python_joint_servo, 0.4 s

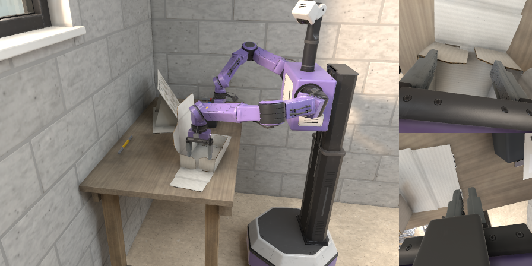R joints 114 39 59 111 -54 -82 102, 453 -136 95, 0 0 -100, -23 -97 0, 12. L joints 103 51 66 92 -54 -92 -39, 538 272 84, -1 1 -100, 97 -26 -2, 87. Torso joints 718. Base. Camera 456 1559 801, 6 -90 -43, -100 -7 0
right.servo_j([1.983, 0.676, 1.023, 1.938, -0.943, -1.430, 1.773])
right.gripper.move(0.012)
left.servo_j([1.797, 0.882, 1.151, 1.606, -0.949, -1.602, -0.682])
left.gripper.move(0.087)
torso.move(0.718)
base.move(0.000, 0.000, 0.000)

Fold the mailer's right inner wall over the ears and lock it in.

right.servo_j([1.823, 0.594, 0.966, 1.867, -1.119, -1.310, 1.793])
right.gripper.move(0.000)
left.servo_j([1.773, 0.864, 1.147, 1.576, -0.947, -1.593, -0.703])
left.gripper.move(0.088)
